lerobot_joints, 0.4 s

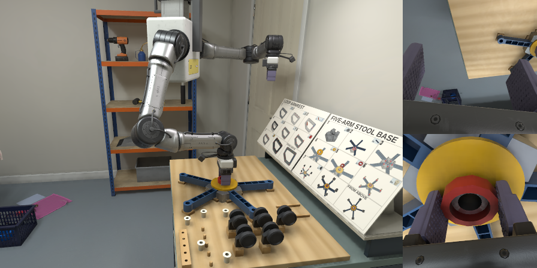R joints -7 39 -32 111 28 -82 22, 288 -269 907, 0 0 -100, -28 96 0, 55. L joints 84 36 -77 112 89 -100 75, 470 130 1311, 0 0 -100, 0 -100 0, 94. Torso joints 598. Base. Camera 383 -1243 1406, -19 94 -29, 98 20 1
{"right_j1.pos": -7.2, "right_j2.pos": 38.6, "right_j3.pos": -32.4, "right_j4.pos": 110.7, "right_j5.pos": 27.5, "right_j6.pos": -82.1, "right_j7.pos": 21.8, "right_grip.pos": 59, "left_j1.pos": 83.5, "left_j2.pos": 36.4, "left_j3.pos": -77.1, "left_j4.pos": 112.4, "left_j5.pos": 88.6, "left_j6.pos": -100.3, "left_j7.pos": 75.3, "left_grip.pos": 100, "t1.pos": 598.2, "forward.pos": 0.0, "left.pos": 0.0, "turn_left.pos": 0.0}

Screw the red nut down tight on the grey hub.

{"right_j1.pos": -13.9, "right_j2.pos": 26.2, "right_j3.pos": -17.6, "right_j4.pos": 110.7, "right_j5.pos": 19.7, "right_j6.pos": -88.2, "right_j7.pos": 58.7, "right_grip.pos": 48, "left_j1.pos": 83.5, "left_j2.pos": 36.4, "left_j3.pos": -77.2, "left_j4.pos": 112.4, "left_j5.pos": 88.6, "left_j6.pos": -100.3, "left_j7.pos": 75.3, "left_grip.pos": 100, "t1.pos": 598.3, "forward.pos": 0.0, "left.pos": 0.0, "turn_left.pos": 0.0}
